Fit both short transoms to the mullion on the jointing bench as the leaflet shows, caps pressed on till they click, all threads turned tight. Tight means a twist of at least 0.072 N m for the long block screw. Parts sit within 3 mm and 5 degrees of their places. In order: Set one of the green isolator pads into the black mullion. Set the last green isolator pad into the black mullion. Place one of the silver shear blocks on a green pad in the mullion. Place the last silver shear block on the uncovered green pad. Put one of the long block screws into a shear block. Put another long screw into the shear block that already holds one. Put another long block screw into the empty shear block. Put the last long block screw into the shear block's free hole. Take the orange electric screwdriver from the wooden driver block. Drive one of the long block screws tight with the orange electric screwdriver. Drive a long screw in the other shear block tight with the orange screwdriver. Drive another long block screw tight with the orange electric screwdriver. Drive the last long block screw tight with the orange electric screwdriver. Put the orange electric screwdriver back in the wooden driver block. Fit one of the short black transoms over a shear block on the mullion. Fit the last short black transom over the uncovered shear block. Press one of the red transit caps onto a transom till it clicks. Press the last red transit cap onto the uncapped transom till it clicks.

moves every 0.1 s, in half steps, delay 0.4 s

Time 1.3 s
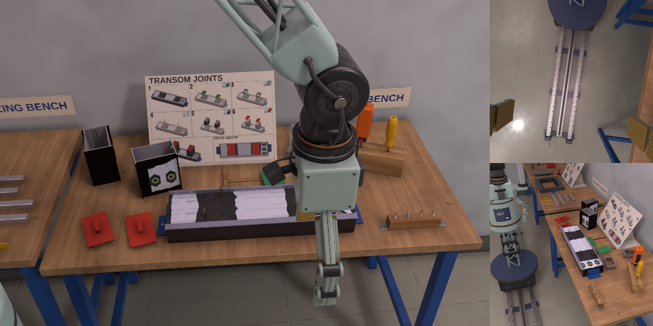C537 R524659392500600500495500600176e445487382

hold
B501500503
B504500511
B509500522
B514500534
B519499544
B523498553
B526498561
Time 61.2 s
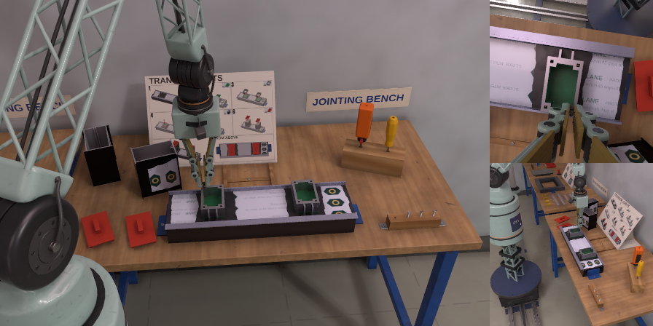C537 R464714515500600500400500494008e454515488

hold
R500500500500500500500
hold
hold
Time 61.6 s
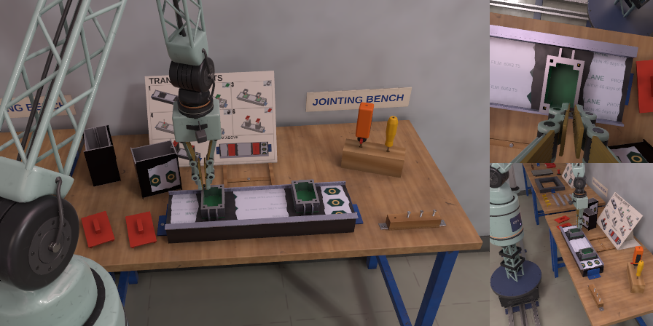C537 R465716515500600500400500494008e454516490

hold
hold
hold
R498500500500500500514
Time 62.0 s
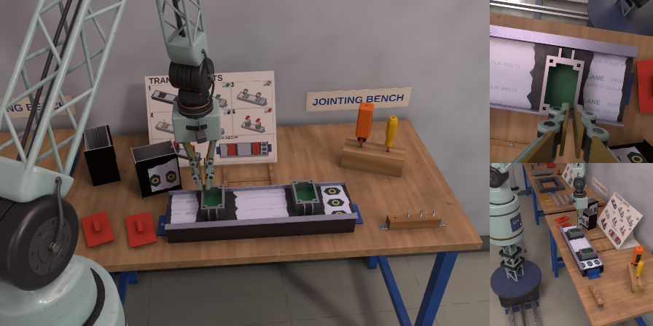C537 R465716514500600501400500494008e454516490

hold
hold
hold
hold
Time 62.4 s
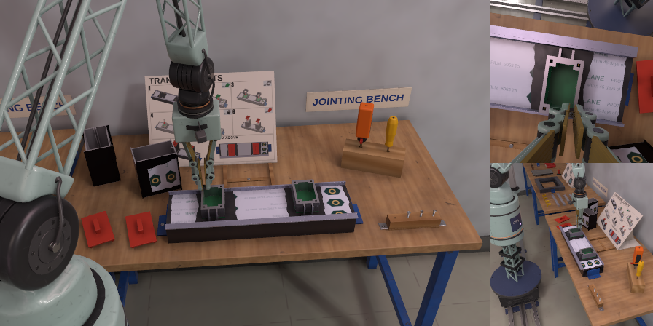C537 R465716515500600500400500494008e454516490

hold
R500484500
R508470500
R548470494
R590482489499500502500
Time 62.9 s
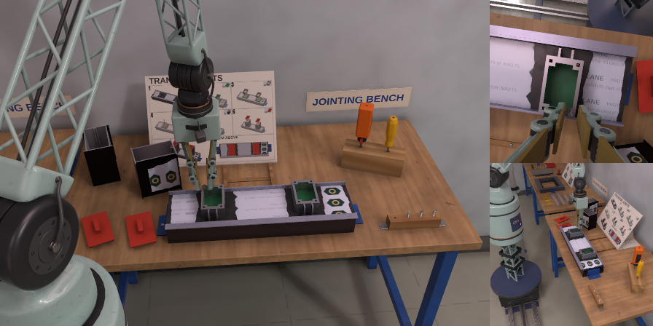C537 R464716515500600500400500494022e454516490

R610490486
R608492485
R604496486
R606500485
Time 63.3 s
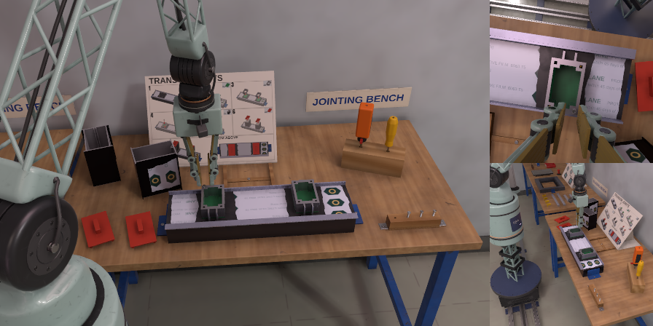C537 R471711514501600500400501494022e460513484

R605500483
R606500485
R606500485
R606502485
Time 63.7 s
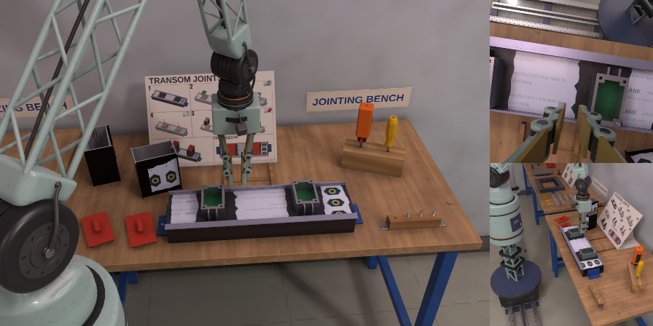C537 R491709511498600500400498494022e472514478

R606502485
R604500486
R604500486
R606500485
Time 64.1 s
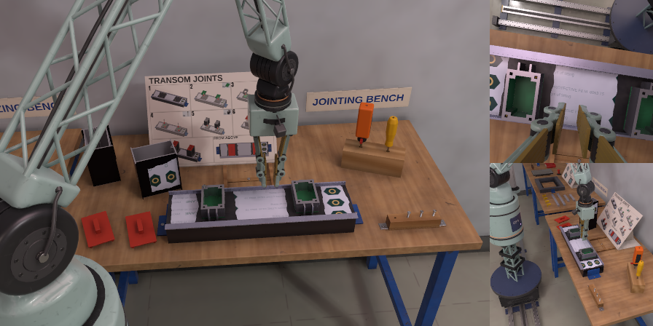C537 R514709508498600500400498494022e485517471

R606502485
R604502486
R604500488
R604500486
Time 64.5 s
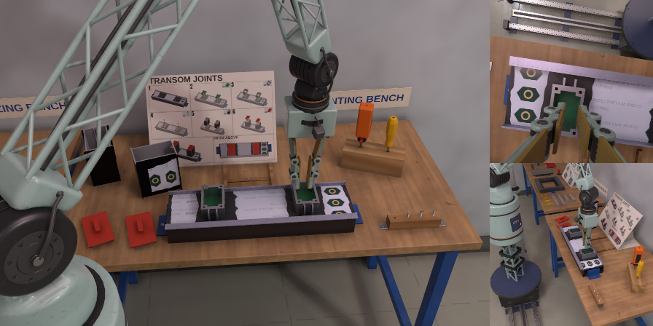C537 R539709505498600500400498494022e501522464

R604502486
R606502485
R604504488
R604508488
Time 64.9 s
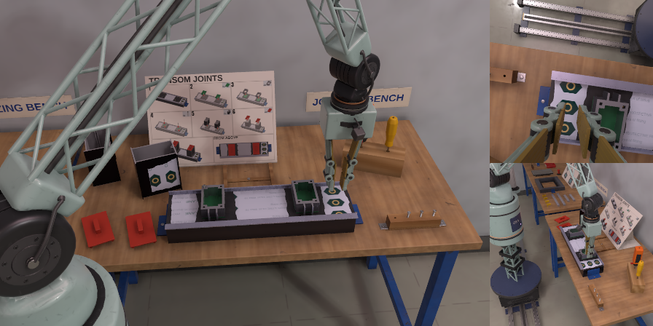C537 R562709502498600500400498494022e512529459

R602518486
R600526487
R582540489
R558550493
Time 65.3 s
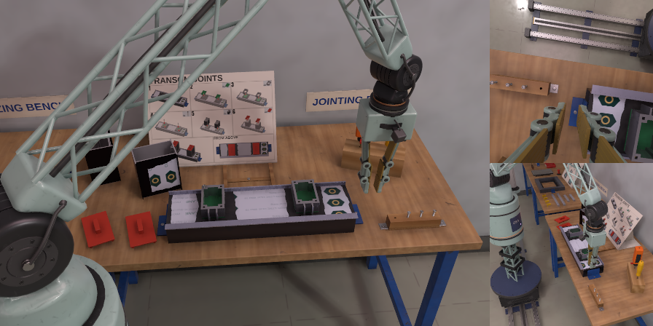C537 R582709499498600500400498494022e520535456

R532546498
R514532498
R502516500
hold
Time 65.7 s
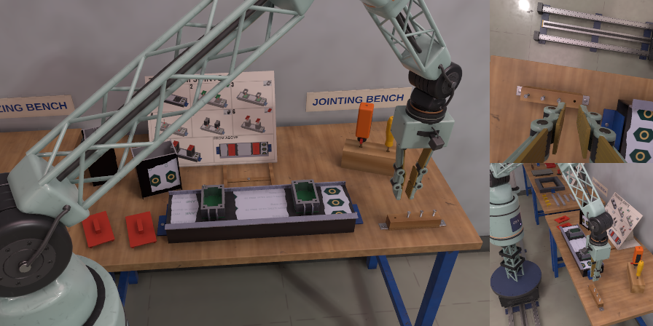C537 R602714496497600500400497494022e531548453

R499500502
hold
hold
hold
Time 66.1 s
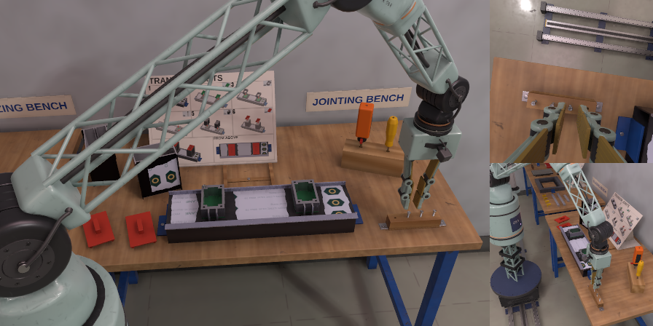C537 R607722496499600500400499494022e535555453

R500510500
R500520500
R500530500
R500530500
